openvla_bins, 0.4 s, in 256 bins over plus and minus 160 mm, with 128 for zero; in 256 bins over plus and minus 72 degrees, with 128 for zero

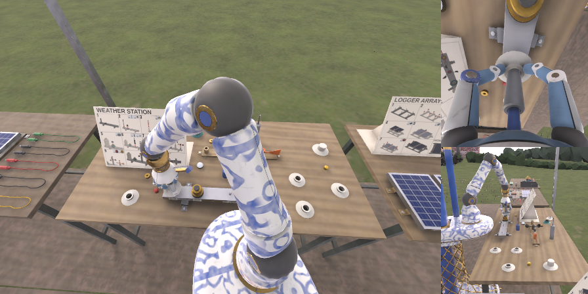R -204 161 721, 0 64 77, -42 70 -58, 35, tips 0 -26 147, 23 13 147, -20 12 147. Base. Head -14 50. Camera 755, 0 -64 -77

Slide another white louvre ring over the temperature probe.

132 96 92 128 129 129 85 128 124 128 132 130 128 123 131 128 128 128 128 128 128
